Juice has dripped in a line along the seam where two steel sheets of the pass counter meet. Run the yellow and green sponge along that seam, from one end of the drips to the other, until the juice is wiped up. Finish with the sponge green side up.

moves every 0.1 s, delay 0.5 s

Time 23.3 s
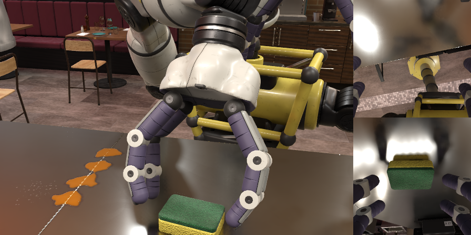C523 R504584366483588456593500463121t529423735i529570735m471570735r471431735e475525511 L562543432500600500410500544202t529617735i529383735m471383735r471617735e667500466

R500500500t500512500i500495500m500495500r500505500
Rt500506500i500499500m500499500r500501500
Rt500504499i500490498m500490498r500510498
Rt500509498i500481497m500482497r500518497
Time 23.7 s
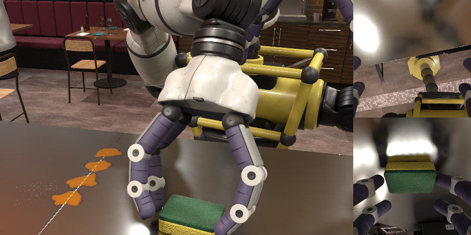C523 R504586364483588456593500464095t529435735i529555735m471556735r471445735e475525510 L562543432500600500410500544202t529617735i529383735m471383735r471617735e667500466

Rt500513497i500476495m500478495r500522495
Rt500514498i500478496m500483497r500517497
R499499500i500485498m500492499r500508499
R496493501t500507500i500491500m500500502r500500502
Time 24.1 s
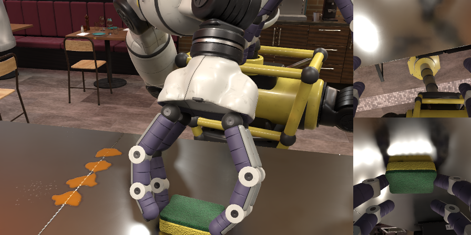C523 R504586364483588456593500464084t529443735i529553735m471551734r471450734e474525510 L562543432500600500410500544202t529617735i529383735m471383735r471617735e667500466

R490487503i500495500m500503502r500497502
R476483506t500504500i500496500m500504502r500496502 L500500500
R463483509i500496500m500504502r500496502
R452486511t500503500i500497500
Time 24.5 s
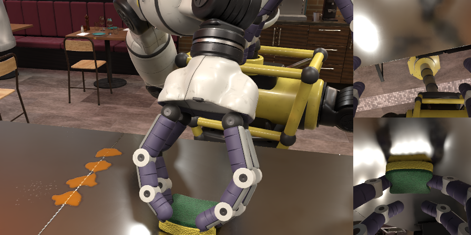C523 R504586364483588456593500464060t529452733i529538733m471529730r471472730e474525510 L562543432500600500410500544202t529617735i529383735m471383735r471617735e667500466

R448491513m500503501r500497501
R446495514t500503500i500496499
R446499514i500496499m500502500r500498500e464493518
R447503513i500497499e467496517
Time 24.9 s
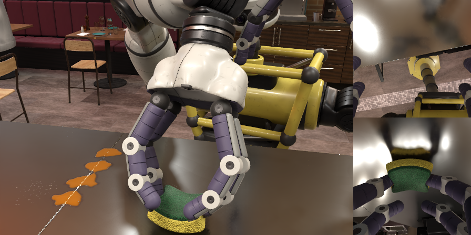C523 R495580367482588456593501463061t529452734i529539735m471533733r471468733e469523513 L562543432500600500410500544202t529617735i529383735m471383735r471617735e667500466

R449507512501501500500t500503499e468498516
R455511511m500501500r500499500
R461512510
R470515508
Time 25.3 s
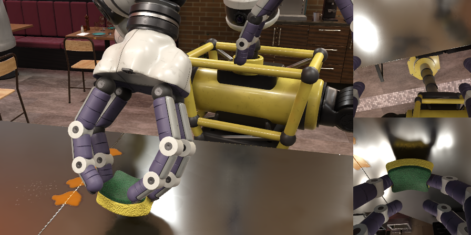C523 R473577372483588455593500464064t529451735i529541735m471536734r471465734e453519521 L562543432500600500410500543202t529617735i529383735m471383735r471617735e668500466

R478515506t500503500
R488513503
R495509501
hold
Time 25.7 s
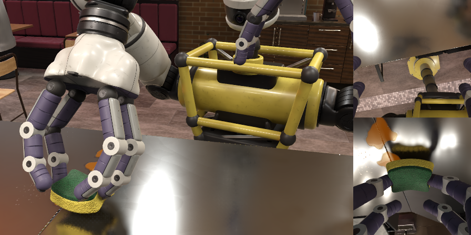C523 R454581377483588456593500464066t529451735i529542735m471537734r471464734e439519528 L562543432500600500410500544202t529617735i529383735m471383735r471617735e668499466

R499503500
hold
hold
R501501504
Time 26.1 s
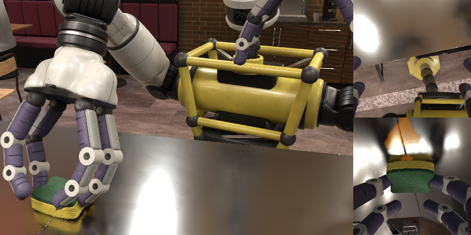C523 R447586379483588456593499463068t529450735i529543735m471537734r471464734e434520530 L562543432500600500410500544202t529617735i529383735m471383735r471617735e668499466

R502502509
R503502517
R505501524
R507500529
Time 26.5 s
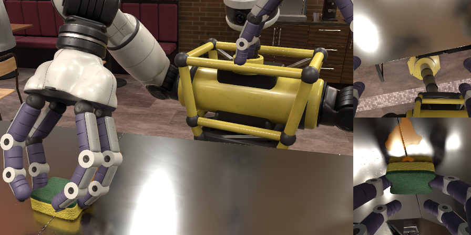C523 R447587379483588456593500463068t529450735i529544735m471537734r471464734e434520530 L562543432500600500410500544202t529617735i529383735m471383735r471617735e667499466

R508501531
R507501532
R507501532e494488526
R507501532
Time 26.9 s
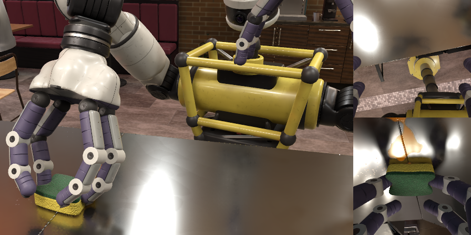C523 R448587385482588456593500463068t529450735i529544735m471537734r471464734e432517536 L562543432500600500410500544202t529617735i529383735m471383735r471617735e668499466

R507500532
R507501532
R507501532e486498520
R507501532e481503517
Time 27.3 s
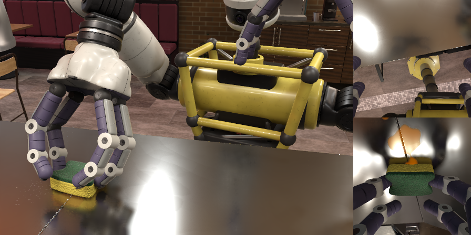C523 R452587398482587455593500463068t529450735i529544735m471537734r471464734e429511548 L562543432500600500410500543202t529617735i529383735m471383735r471617735e668500466

R507501532e484502518
R507501532
R508501533
R508501532
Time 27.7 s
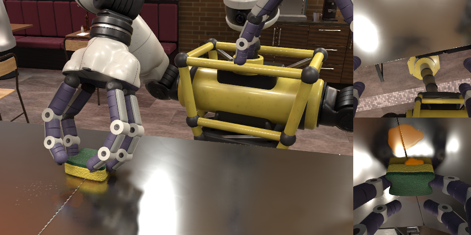C523 R455587412482587455593500463068t529450735i529544735m471537734r471464734e425507559 L562543432500600500410500544202t529617735i529383735m471383735r471617735e667500466

R507501532e488502518
R506501530e482508513
R505501526e485507511
R504501519
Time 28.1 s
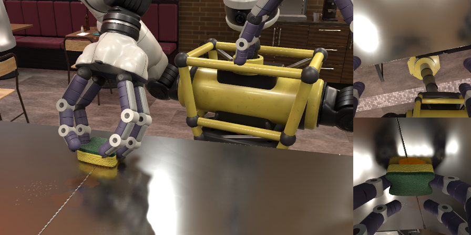C523 R458587425482587455593500463068t529450735i529544735m471537734r471464734e420506568 L562543432500600500410500544202t529617735i529383735m471383735r471617735e667500466

R504501512
R502501506
hold
hold
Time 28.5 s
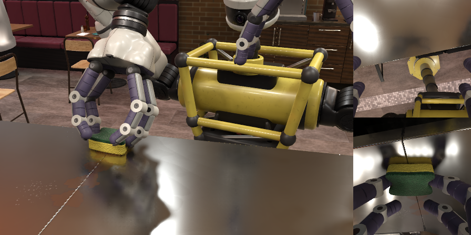C523 R460587438482587455593500463068t529450735i529544735m471537734r471464734e414508576 L562543432500600500410500544202t529617735i529383735m471383735r471617735e668500466

hold
R500500499i500495499m500501500r500499500
R500498499t500494500i500506501m500512502r500487502
R500496498t500477500i500527501m500533502r500466502
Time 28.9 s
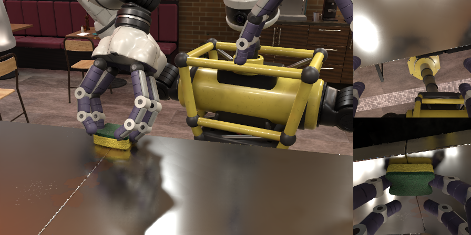C523 R461587442482588456593500463068t529450735i529544735m471537734r471464734e413508578 L562543432500600500410500543202t529617735i529383735m471383735r471617735e667500466

R500493498t500467499i500539499m500545500r500454500
R500486499t500472499i500536498m500537499r500463499
R500478501t500485499i500520498m500521498
R501469504t500496500
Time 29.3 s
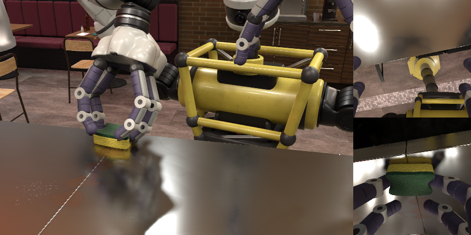C523 R462587442483588456593500463072t529448735i529546735m471539734r471461734e413508578 L562543432500600500410500544202t529617735i529383735m471383735r471617735e667500466

R502461507500501500500
R505456511
R507455514
R506460515
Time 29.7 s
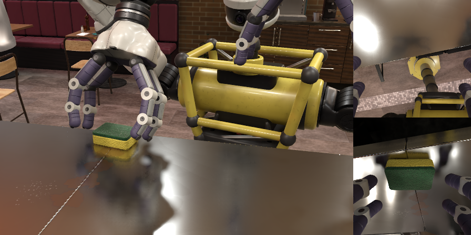C523 R462581442483588456593500463146t529414735i529585735m471584735r471416735e414507579 L562543432500600500410500544202t529617735i529383735m471383735r471617735e667500466

R505468513e499500502
R504478510e496503498
R502485506
hold
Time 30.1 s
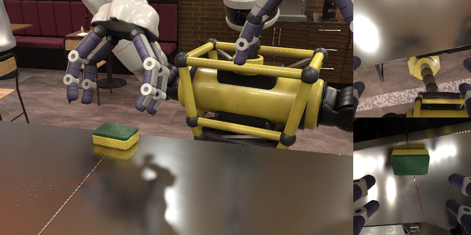C523 R463564446483588456593500463147t529414735i529586735m471586734r471414735e417504582 L562543432500600500410500544202t529617735i529383735m471383735r471617735e667500466

R501497501
hold
hold
hold
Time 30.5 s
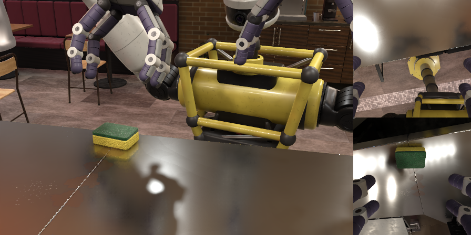C523 R465553451483588456593500463147t529414735i529586735m471586734r471414735e416504584 L562543432500600500410500544202t529617735i529383735m471383735r471617735e667500466

hold
hold
hold
hold
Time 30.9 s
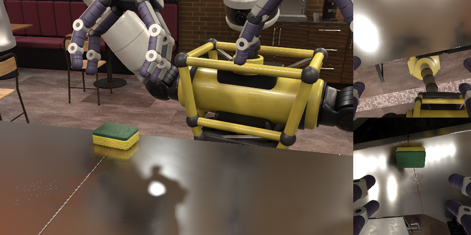C523 R465552451482588457593500462147t529414735i529586735m471586734r471414735e417504584 L562543432500600500410500544202t529617735i529383735m471383735r471617735e667500466

hold
hold
hold
hold
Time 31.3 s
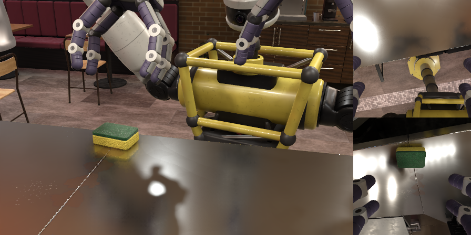C523 R465552451482588457593500462147t529414735i529586735m471586734r471414735e417504583 L562543432500600500410500544202t529617735i529383735m471383735r471617735e667500466

hold
hold
hold
hold
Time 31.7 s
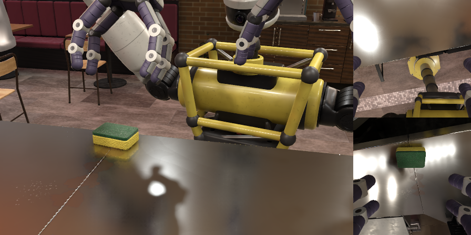C523 R465552451482588457593500462147t529414735i529586735m471586734r471414735e417504583 L562543432500600500410500544202t529617735i529383735m471383735r471617735e667500466

hold
hold
hold
hold
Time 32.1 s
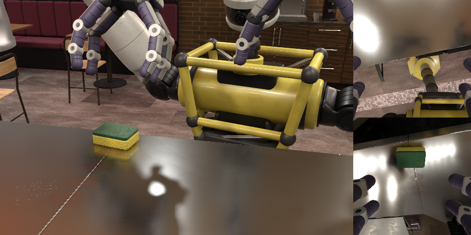C523 R465552451482588457593500462147t529414735i529586735m471586734r471414735e417504583 L562543432500600500410500544202t529617735i529383735m471383735r471617735e667500466

done
